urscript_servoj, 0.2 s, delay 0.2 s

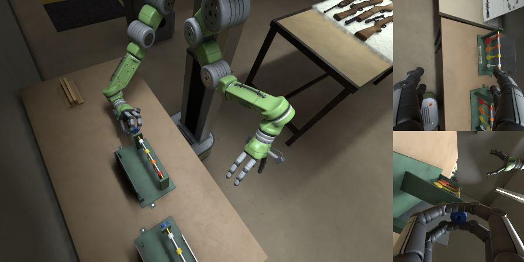R joints -16 -7 45 17 127 -87 -131, 430 147 132, 8 100 0, -50 4 86, 0, tips 19 -4 130, 18 4 130, -18 4 131, -18 -5 131. L joints 85 -37 76 77 64 -119 138, 218 589 260, 43 27 -86, 90 -13 41, 126, tips 18 74 147, 18 -74 147, -18 -74 147, -18 74 147. Torso joints 847. Base. Camera 574 616 948, -39 -33 -86, -78 61 12
servoj([-0.2769, -0.1254, 0.7922, 0.2992, 2.2200, -1.5184, -2.2912]) # right
rq_move(255) # right
set_thumb([0.019, -0.004, 0.130]) # right
set_index([0.018, 0.004, 0.130]) # right
set_middle([-0.018, 0.004, 0.131]) # right
set_ring([-0.018, -0.005, 0.131]) # right
servoj([1.4835, -0.6423, 1.3334, 1.3452, 1.1231, -2.0707, 2.4122]) # left
rq_move(0) # left
set_thumb([0.018, 0.074, 0.147]) # left
set_index([0.018, -0.074, 0.147]) # left
set_middle([-0.018, -0.074, 0.147]) # left
set_ring([-0.018, 0.074, 0.147]) # left
set_torso([0.847])
set_base([0.000, 0.000, 0.0000])

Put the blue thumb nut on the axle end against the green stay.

servoj([-0.2826, -0.1101, 0.7747, 0.2946, 2.2319, -1.5195, -2.2965]) # right
set_thumb([0.019, 0.009, 0.120]) # right
set_index([0.018, -0.015, 0.115]) # right
set_middle([-0.018, -0.016, 0.115]) # right
set_ring([-0.018, 0.016, 0.114]) # right
set_base([0.000, 0.000, 0.0001])
